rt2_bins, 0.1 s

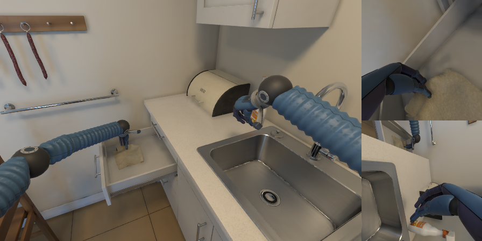R 910 -206 1087, 47 -24 -85, 45 89 0, 18, tips 15 25 144, 23 58 142, 6 58 142, -11 58 138. L 1012 538 655, -10 -2 -100, -70 -71 8, 1, tips 15 -35 144, 23 -51 142, 6 -51 142, -11 -47 138. Camera 241 -167 1457, 80 31 -51, 36 -93 0

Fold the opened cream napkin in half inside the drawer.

0 128 128 128 128 128 128 217 128 128 128 128 128 128 128 128 128 128 128 128 129 129 127 126 129 128 255 128 128 128 128 128 128 128 128 128 128 128 128
